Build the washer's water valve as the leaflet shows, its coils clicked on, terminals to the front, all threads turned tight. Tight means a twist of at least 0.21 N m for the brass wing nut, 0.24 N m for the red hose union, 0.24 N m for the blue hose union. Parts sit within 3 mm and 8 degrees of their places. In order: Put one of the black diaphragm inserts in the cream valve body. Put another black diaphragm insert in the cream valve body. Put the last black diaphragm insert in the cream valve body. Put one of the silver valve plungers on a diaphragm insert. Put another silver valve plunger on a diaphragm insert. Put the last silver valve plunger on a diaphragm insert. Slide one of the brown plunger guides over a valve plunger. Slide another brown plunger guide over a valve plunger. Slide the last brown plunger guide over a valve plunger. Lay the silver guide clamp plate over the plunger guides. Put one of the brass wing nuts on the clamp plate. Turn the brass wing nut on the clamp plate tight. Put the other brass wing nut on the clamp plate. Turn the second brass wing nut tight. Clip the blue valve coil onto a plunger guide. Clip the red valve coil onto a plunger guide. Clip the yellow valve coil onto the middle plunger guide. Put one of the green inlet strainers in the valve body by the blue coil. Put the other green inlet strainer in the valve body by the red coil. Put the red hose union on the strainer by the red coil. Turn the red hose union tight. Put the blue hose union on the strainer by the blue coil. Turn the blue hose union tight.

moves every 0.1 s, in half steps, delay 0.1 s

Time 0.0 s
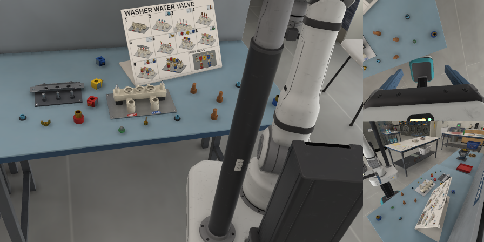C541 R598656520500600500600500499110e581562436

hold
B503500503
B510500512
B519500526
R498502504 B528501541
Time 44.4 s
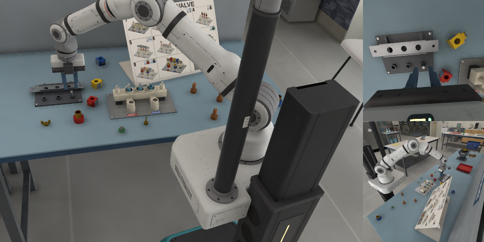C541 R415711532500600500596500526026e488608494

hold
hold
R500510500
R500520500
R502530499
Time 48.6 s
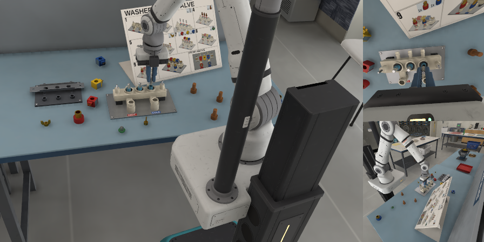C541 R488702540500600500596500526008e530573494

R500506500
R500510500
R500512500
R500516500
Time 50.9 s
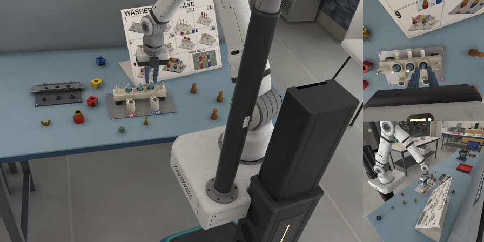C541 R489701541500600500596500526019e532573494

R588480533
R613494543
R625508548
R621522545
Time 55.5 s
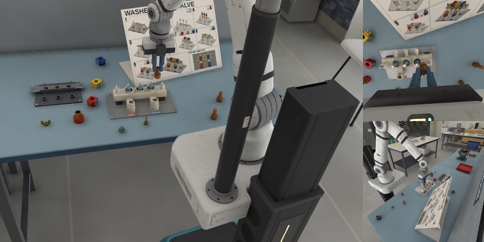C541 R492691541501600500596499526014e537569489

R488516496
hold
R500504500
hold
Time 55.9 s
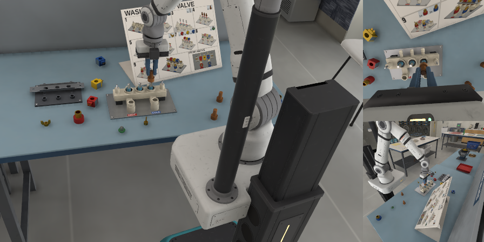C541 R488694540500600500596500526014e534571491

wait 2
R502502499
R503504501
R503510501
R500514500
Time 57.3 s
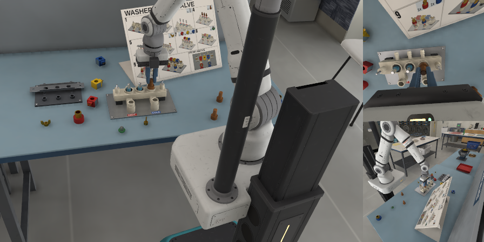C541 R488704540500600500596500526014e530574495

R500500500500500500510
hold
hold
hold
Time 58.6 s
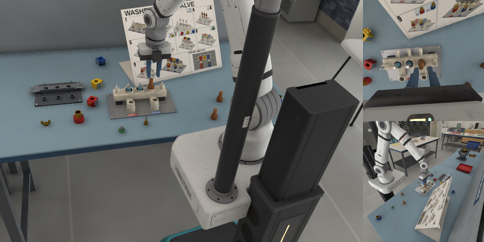C541 R491696540500600500596500526024e535570491

R620496509
R630508510
R632516509
R632522509501500497500
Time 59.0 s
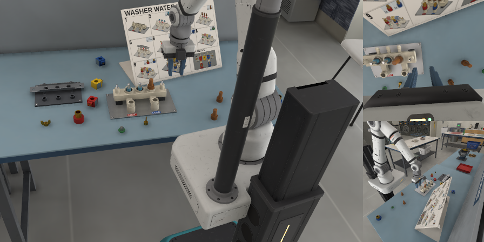C541 R514694542499600500596501526032e547566488

R630530510
R627534509
R615538507
R597538506
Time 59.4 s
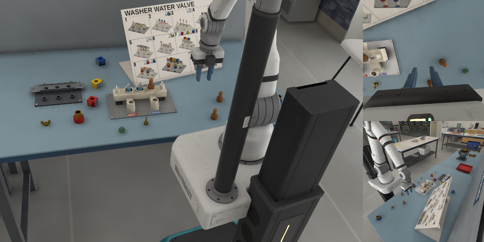C541 R541700544499600500596501526032e556565491

R569536505
R542528503
R520520502
R508512502
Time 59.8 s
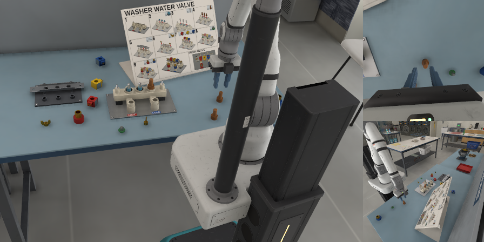C541 R557707544499600500596501526032e561568498

R503506501
R500502500
hold
hold
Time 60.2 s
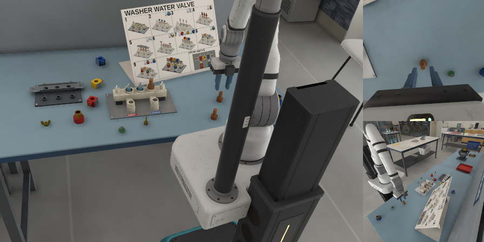C541 R557708544500600500596500526032e561568499

hold
R499512498
R498522497
R499532498
R500532500
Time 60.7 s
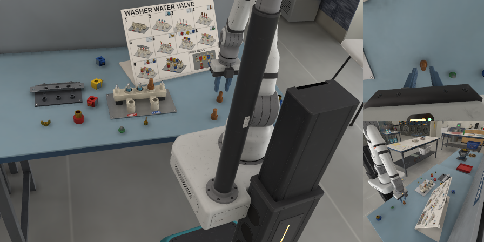C541 R557712544500600500596500526032e561569501

R500524500
R500514500
R500506500
hold
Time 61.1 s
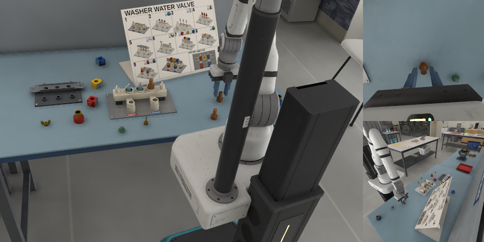C541 R557716544500600500596500526032e560572506

hold
R500500500500500500468
hold
hold
hold
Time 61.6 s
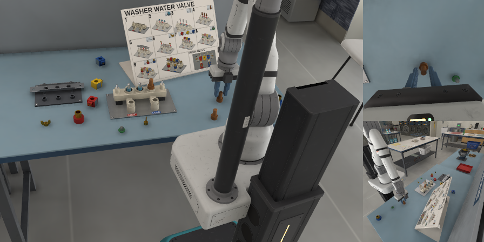C541 R557716544500600500596500526023e560572506

hold
hold
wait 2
R500494500
R497486499
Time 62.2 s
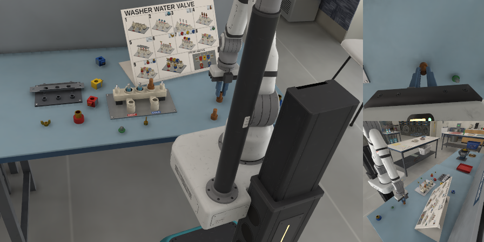C541 R557716544500600500596500526014e560572506

R489474497
R475462497
R443450495
R414442494
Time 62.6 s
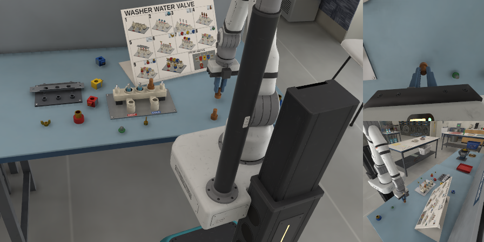C541 R553710544500600500597500526014e560570501

R392442491
R382446488
R376450489
R373454488
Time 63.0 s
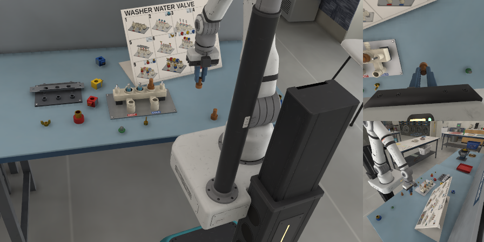C541 R528697542501600501596499526014e551565488

R372460489
R371466488
R369474489
R369482489
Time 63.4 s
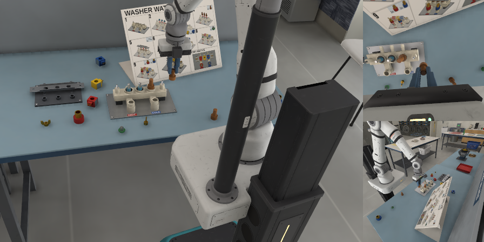C541 R504690540501600501596499526014e545566486

R379496490
R396512491
R430524493
R463528497
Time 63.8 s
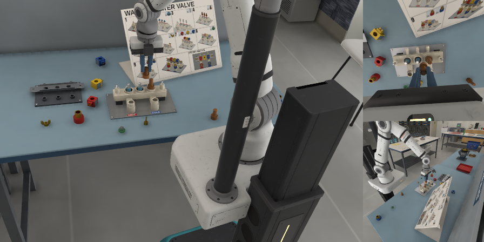C541 R481690538501600500596499526014e533570488

R486522499
R496514500
hold
R500504500
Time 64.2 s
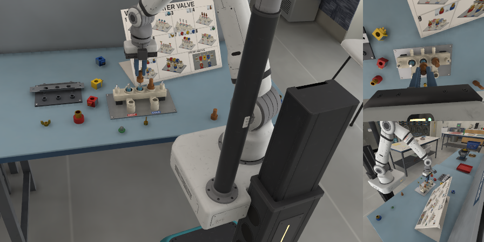C541 R478694537500600500596500526014e529572490

hold
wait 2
R502498499
hold
hold
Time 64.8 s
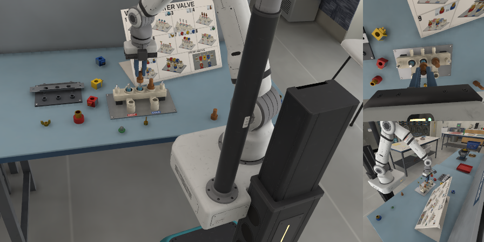C541 R478695537500600500596500526014e528573490

R500502500
R499506498
R501510497
R502512499
R500520500
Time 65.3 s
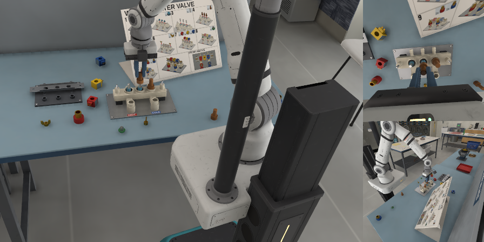C541 R478696537500600500596500526014e528573491

R500526500
R500532500
R500530500
R500520500
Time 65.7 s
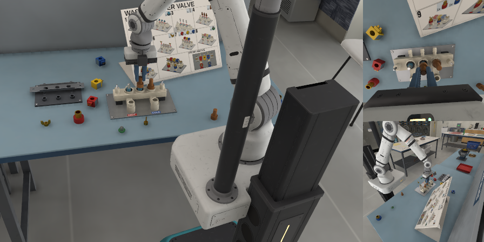C541 R478701537500600500596500526014e526575493

R500510500
hold
hold
hold
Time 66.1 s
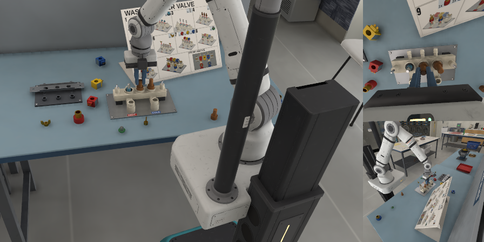C541 R478704537500600500596500526014e524576494

R500498500498500501510
hold
R500500500500500500500
hold
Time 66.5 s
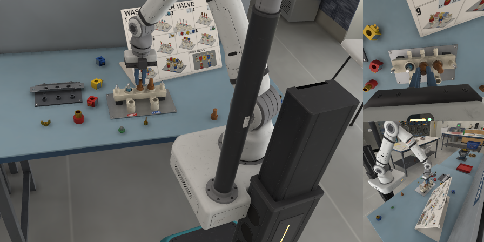C541 R478704537500600499596500526014e524576494

hold
hold
R502496499
R502490499
R500482500
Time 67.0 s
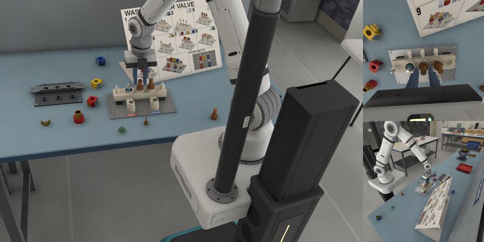C541 R478704537500600500596500526024e524576494

R500474500
R508466498
R522462494497500499500
R552466485495500499508
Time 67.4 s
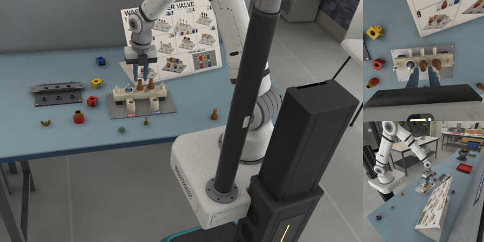C541 R478699537500600500596500526024e527574492

R588476475493500497500
R617488466491500496500
R631500462488500496500
R633512461486500497500
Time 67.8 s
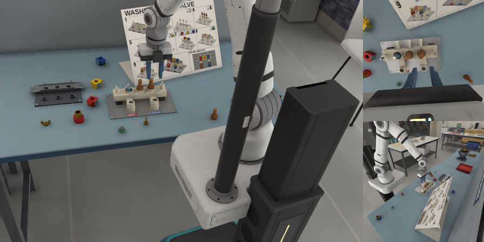C541 R498693531501600494596500526032e541566486

R633520461485500495500
R635526460484500493500
R633530461484500493500
R625534463485500495500
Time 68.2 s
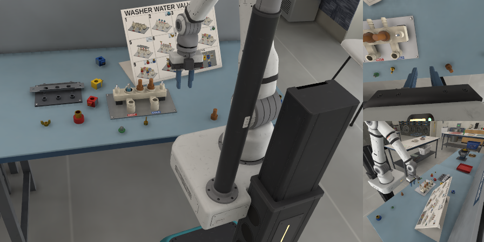C541 R522697524504599485597500526032e549564484

R615538465485500495500
R591536473485500495500
R561532481487498494500
R533524489492498495500
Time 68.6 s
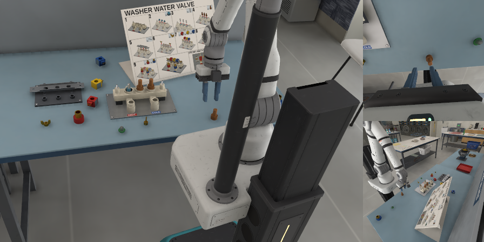C541 R545704517506597474597501526032e555565490

R516516495495500496500
R506510499
hold
hold
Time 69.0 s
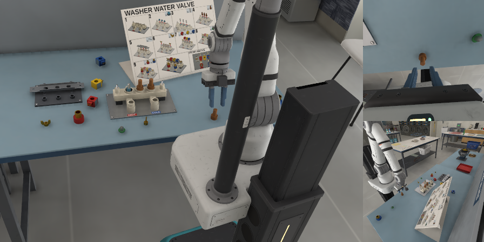C541 R550708515508595470597500526032e555567495

hold
hold
hold
R499510498
R497522499
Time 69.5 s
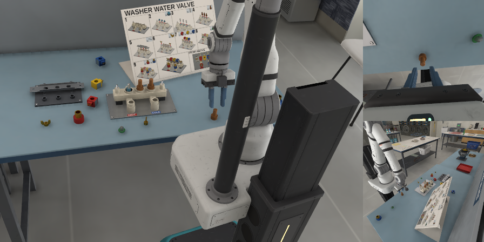C541 R550708516508595470597500526032e555567495

R497532499
R500532500
R502524499
R500514500
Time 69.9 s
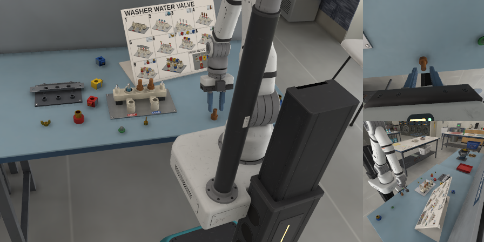C541 R550714515508595470597500526032e553570501

R500506500
R500502500
hold
R500500500500500500468
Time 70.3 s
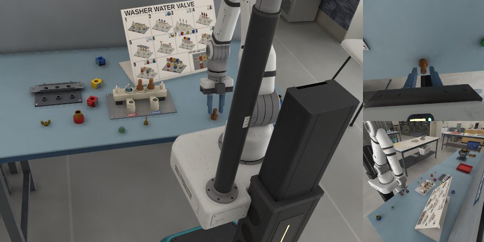C541 R550716515508595470597500526032e553572503

hold
hold
hold
hold
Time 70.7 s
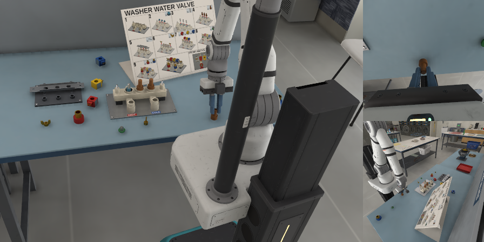C541 R550716515508595470597500526014e552572504

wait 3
R500494500
R498486501
R488474503
R473462505
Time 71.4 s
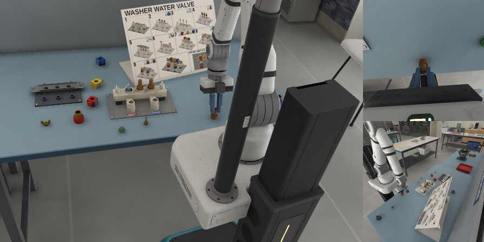C541 R549714516508595470597500526014e553570501

R440450513
R411442519
R388442524498500501500
R377446526
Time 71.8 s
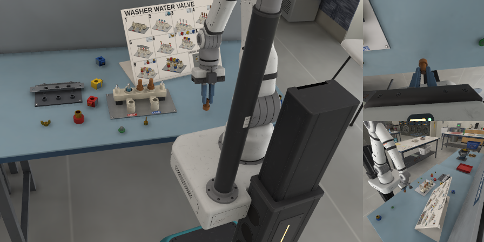C541 R538705518509595471596499526014e550567493

R374452528
R371456527
R370460528
R368466529
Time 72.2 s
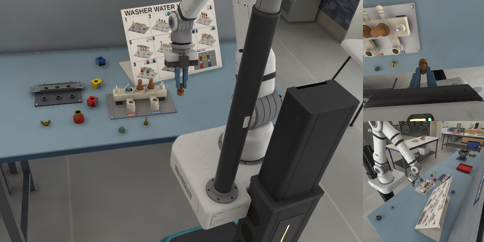C541 R513694524509595470596499527014e542568490

R366474530
R366482530
R374496528
R390510523
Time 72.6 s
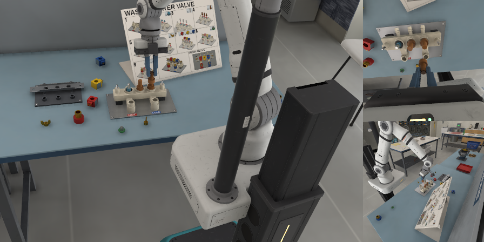C541 R482688530509595470596499527014e526576495

R424522518
R458528512
R484524505
R496516500
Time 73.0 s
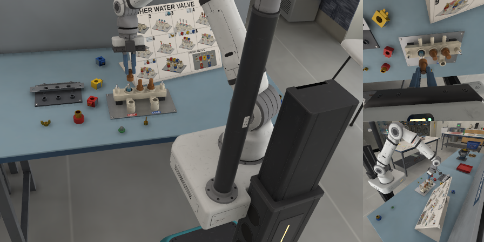C541 R469692533509595470596500526014e519581499

R500508500
R500504500
hold
hold
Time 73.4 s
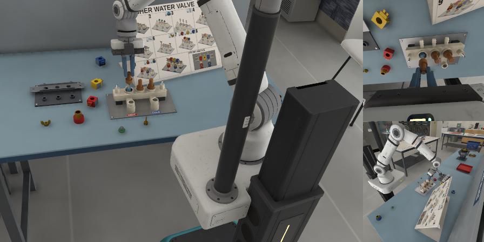C541 R468694533508595470596500526014e518582500

hold
R500502500
R500504500
R500508500
R500512500
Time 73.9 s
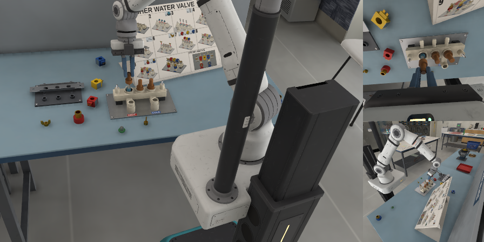C541 R468695533508595470596500526014e518583500

R500520500
R500528500
R500532500
R500530500
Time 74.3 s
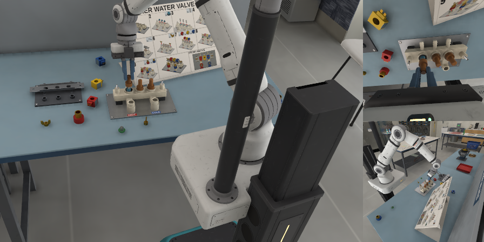C541 R468698533508595470596500526014e517584501

R500520500
R502510499
hold
hold
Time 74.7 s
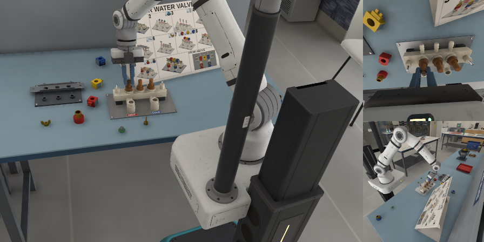C541 R468703533508595470596500526014e515586503

hold
R500500500500500500510
hold
hold
hold
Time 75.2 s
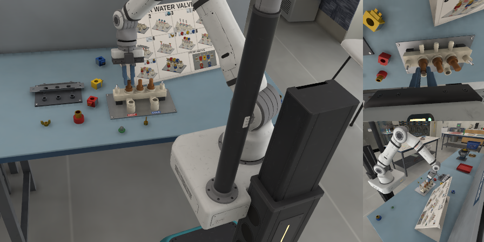C541 R468703533508595470596500526022e515586503

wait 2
R499496498
R499490498
R500480500
R500472500
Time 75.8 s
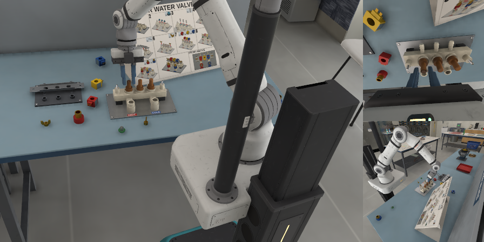C541 R468702533508595470596500526024e515586502

R488470503500494500500
R464474503503486501500
R428484509505472501530
R391498513509454504500
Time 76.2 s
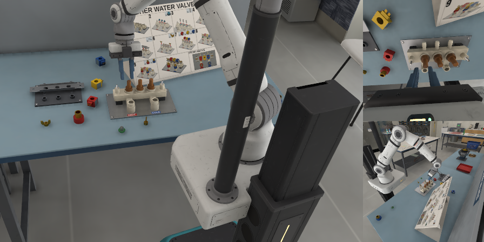C541 R465697534509595471595500531024e515585501

R365514517511436507500
R354524519513422511500
R353530520513414513500
R352534518511412514500
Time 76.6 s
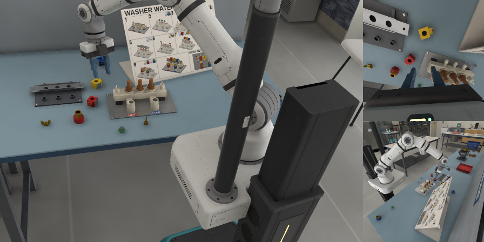C541 R436699538515598486569500573048e495603500

R356540518508412516500
R362546516507410519500
R385544514505416520500
R418538508502426518500
